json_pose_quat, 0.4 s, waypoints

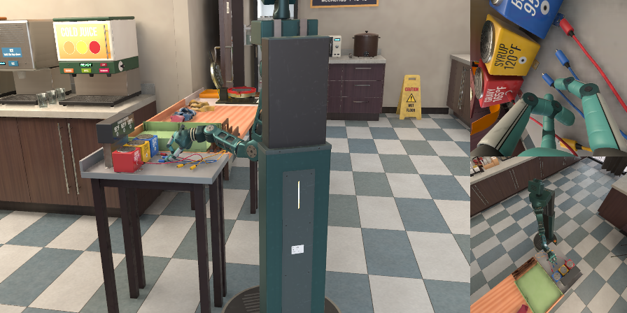R 450 409 35, 29 66 -70, -28 -64 -72, 30, tips 0 30 106, 17 10 152, -17 10 152. Base. Camera -1538 507 645, 93 -20 -30, -21 -98 -2
{"arm": {"position": [0.450, 0.409, 0.035], "rotation": [0.380, -0.902, 0.189, -0.080], "gripper": 0.030, "thumb": [0.000, 0.030, 0.106], "index": [0.017, 0.010, 0.152], "middle": [-0.017, 0.010, 0.152]}, "base": [0.000, 0.000, 0.000]}

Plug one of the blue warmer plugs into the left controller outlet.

{"arm": {"position": [0.455, 0.419, 0.013], "rotation": [0.381, -0.902, 0.189, -0.080], "gripper": 0.029, "thumb": [0.000, 0.029, 0.107], "index": [0.017, 0.010, 0.153], "middle": [-0.017, 0.010, 0.154]}}
